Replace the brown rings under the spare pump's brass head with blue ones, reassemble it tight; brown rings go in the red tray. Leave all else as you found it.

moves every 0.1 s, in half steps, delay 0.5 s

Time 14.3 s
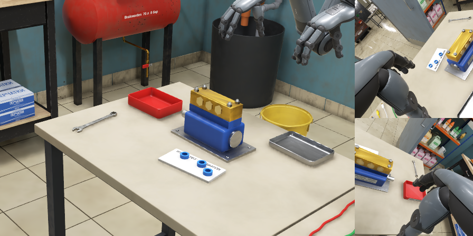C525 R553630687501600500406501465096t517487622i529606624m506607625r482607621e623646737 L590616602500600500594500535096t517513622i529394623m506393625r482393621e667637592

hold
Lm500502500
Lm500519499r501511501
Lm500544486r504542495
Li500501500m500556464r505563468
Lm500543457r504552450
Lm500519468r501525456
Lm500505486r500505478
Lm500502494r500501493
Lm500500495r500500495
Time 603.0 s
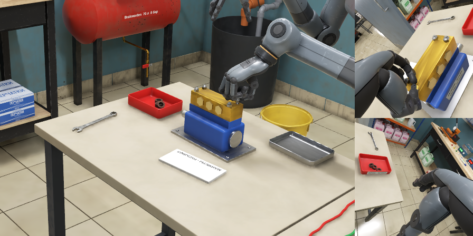C525 R546630732501600500400501501096t517487622i529606623m506607625r482607621e630646753 L545660625500600500598500521002t517468607i525443608m506456575r487460566e643624577

L497504499503596501500t501493498
L497502499503598501500t501497499i500503498
L497502499503600501500t500501500i500500499m500500501r500500501
L496502500502576499500i500499500
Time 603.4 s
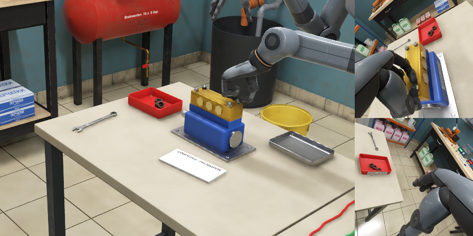C525 R547630732500600500400500501096t517487622i529606623m506607625r482607621e630646753 L545660625501600499587499451002t517468607i525443609m506456571r487459564e641605566

L497500499502538499500t499503500i500498500
L500500500500486500500t499503500i500498500
L501500497500436500500t500504500i501497500
L502500496500408500500t500502500i500497500
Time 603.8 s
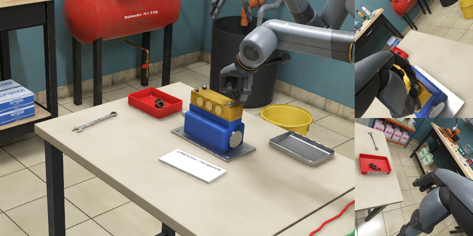C525 R547630732500600500400500501096t517487622i529606623m506607625r482607621e630646753 L545660625500600499533499406002t517468607i525443609m506456570r487459562e629598565

L503500498500402500500t500500501i500496500m500500502r500500502e568484480
L503500501500404500500t500499501m500500503e566524497
L500498500500402500500r500500503
L500498500499400503500t500496500i499505500m500500502e550574526
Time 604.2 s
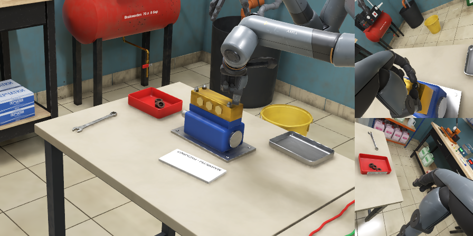C525 R546630732501600500400501501096t517487622i529606623m506607625r482607621e630646753 L544660625500600500506500400005t517470607i525441609m506456571r487459563e623601568

L502498499499400503500t500495500
L502498499498400501500m500500501
L502498499498398501500i499505500
L500498500498416501500t501503500i500505500
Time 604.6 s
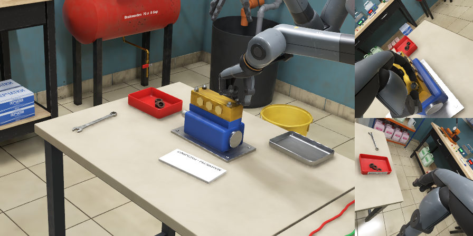C525 R547630732501600500400501501096t517487622i529606623m506607625r482607621e630646753 L545660624501600500568499427008t517471607i525437609m506456573r487460565e637599564

L501500502498454501500t501502500i500501500
L500502500498504501500t502495497i500505496m500500499r500500499
L500502500497558499500t502486494i499511492m500500497r500500497
L499500498499590498500t502485493i499512492
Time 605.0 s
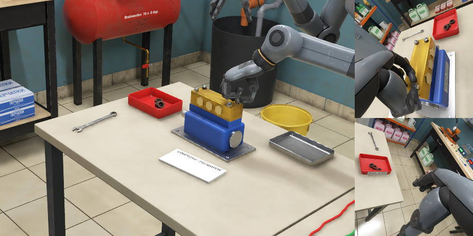C525 R547630732501600500400501501096t517487622i529606623m506607625r482607621e630646753 L545660624501600501600499492002t517467608i525441609m506456575r487460566e645616571

L497502499502600499500t502484493i499513491m500500497r500500497
L497502499503600501500t502483492i499515490m500500497r500500497
L497502499501598502500i499516489m500500497
L497504499500598500500t502483491m500500497r500500497
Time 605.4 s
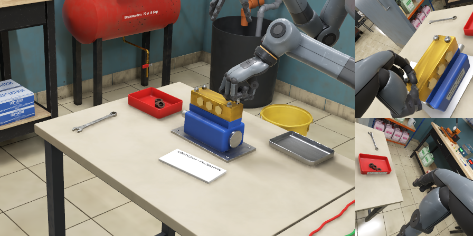C525 R546630732501600500400501501096t517487622i529606623m506607625r482607621e630646753 L545660625500600501597500526002t517469607i525444609m506456575r487459566e643625578

L495504499500596500500m500500497r500500497
L495502499500596500500t501489495i499511493m500500499r500500499e440506513
L496502500503600501500t500497499i500503499m500500501r500500501
L496502500503590501500t500501500i500499500m500500502r500500502
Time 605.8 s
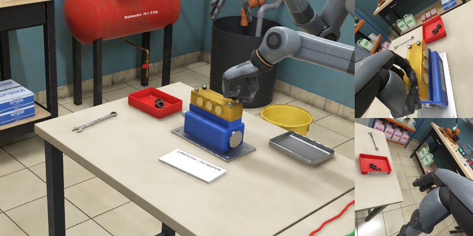C525 R547630732500600500400500501096t517487622i529606623m506607625r482607621e630646753 L545660625501600500590500457001t518467607i525443609m506456571r487459562e643607566

L496502500503554501500t500502500i500498500
L497502499500520500500t500503500i500498500
L500500500t500504500i500497500
Lt500504500i500496500
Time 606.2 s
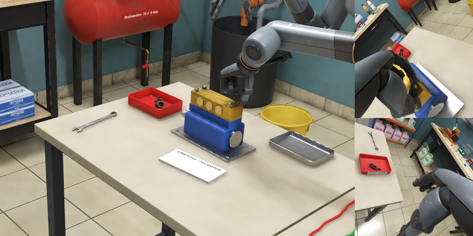C525 R547630732500600500400500501096t517487622i529606623m506607625r482607621e630646753 L545660625500600499548499412001t517467607i525443609m506456568r487459559e631598565

Lt500502501
Li500496500m500500502r500500502
L500500500500488500500i500498500m500500504r500500504
L500502500499450498500m500500504r500500504
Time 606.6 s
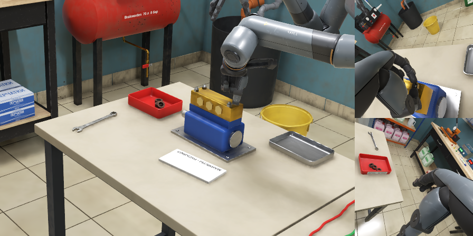C525 R546630732501600500400501501096t517487622i529606623m506607625r482607621e630646753 L544660625500600500499500400003t517468607i525442609m506456569r487459561e622602569

L501502497499416498500m500500503r500500503
L502500496500404500500m500500502r500500502
L503500498501402502500e568504489
L501498502499404503500e566540505
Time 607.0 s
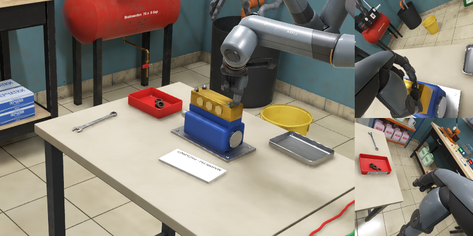C525 R546630732501600500400501501096t517487622i529606623m506607625r482607621e630646753 L544660625500600500498500400008t517472607i525437609m506456570r487459561e622602569

L501498502499402503500t500497500i500503500
L500498500499402503500t500495500i500505500e543584537
L501498497499398503500i500505500
L501498497498396501500i500505500
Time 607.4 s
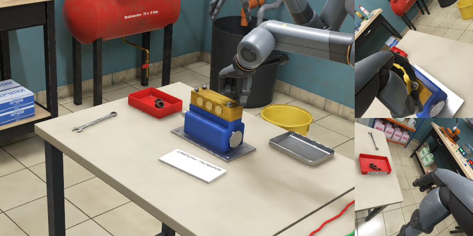C525 R546630732501600500400501501096t517487622i529606623m506607625r482607621e630646753 L544661625501600499540499408009t517472608i525436609m506456574r487460566e632598564

L503498501498404501500t500503500i500505500
L501498502498438501500t500502499i500501499
L500500500498482501500t501494497i499506496m500500499r500500499
L499502498500538500500t502486494i499512492m500500497r500500497
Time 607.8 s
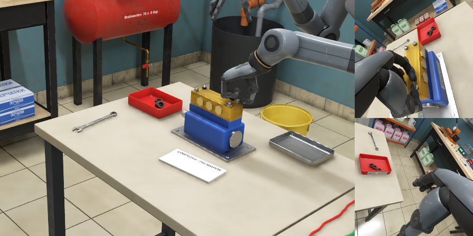C525 R546630732501600500400501501096t517487622i529606623m506607625r482607621e630646753 L545661625501600500594499466006t517469608i525439609m506456575r487460566e644610568

L499502498500582500500t502485493i499513491
L499502498500598500500t502487494i499512492m500500497r500500497
L497502499500600500500t503486493i499514491m500500497r500500497
L497502499500600500500t504485492i499515490m500500497
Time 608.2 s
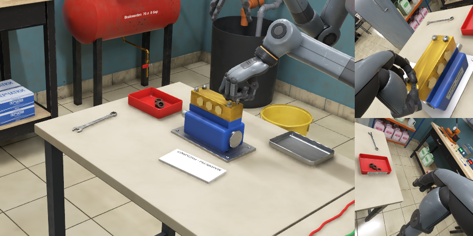C525 R546630732501600500400501501096t517487622i529606623m506607625r482607621e630646753 L545660624500600501596500529004t517470608i525443610m506456575r487460566e643626580

L497502499502598499500t505484492i499515490m500500497r500500497
L497502499502596499500m500500497r500500497
L496502498500596500500t504486494i499513492e440488506
L496502500501598502500t502494498i500506497m500500501r500500501
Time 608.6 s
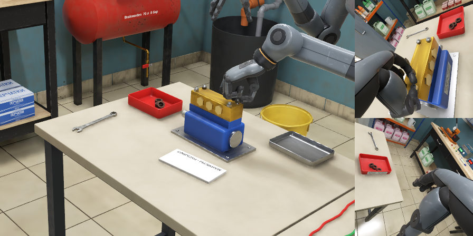C525 R547630732500600500400500501096t517487622i529606623m506607625r482607621e630646753 L545660625500600500598500481001t516467607i525443608m506456572r487459563e645615571

L496502500503598501500t499500500i500500499r500500502
L496500500502570499500t499501500i500499500
L496500500502528499500t499503500i500498500
L499502498500474500500t500504500i500498500
